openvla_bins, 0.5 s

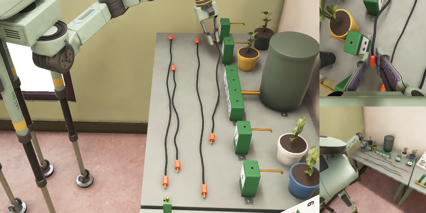R 224 -282 1521, 30 87 39, -94 33 -2, 16. Base. Camera 905, -1 -74 -67

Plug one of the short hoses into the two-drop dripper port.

132 106 107 74 122 76 1 128 128 128
